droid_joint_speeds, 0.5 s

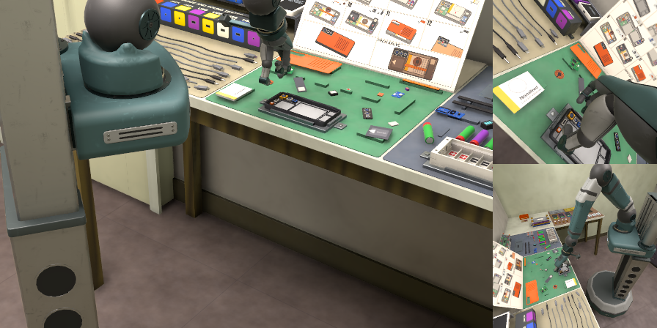R joints -40 39 120 -7 -4, 426 320 53, -9 -12 -99, 73 67 -15, 30, tips 16 15 110, 16 78 109, 7 43 74. Torso joints 694. Base. Camera -100 -1131 767, 26 82 -51, 95 -30 0

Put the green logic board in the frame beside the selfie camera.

[-0.10, 0.31, -0.63, 0.08, -0.27, 0.75, -0.001, 0.011, -0.003, 0.000, -0.012, -0.003, 0.000, 0.000, -0.005, 0.000, 0.000, 0.000, 0.000]
